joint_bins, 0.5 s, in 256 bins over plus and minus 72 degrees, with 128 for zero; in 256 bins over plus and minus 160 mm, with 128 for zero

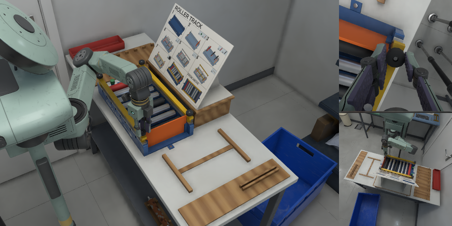R joints -64 94 57 142 61 106 165, 477 -28 130, 0 0 -100, -93 -36 0, 27. Torso joints 618. Base. Camera 86 -857 1076, 38 62 -68, 86 -52 1

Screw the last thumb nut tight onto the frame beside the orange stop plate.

119 143 133 128 124 113 65 90 128 128 128 128
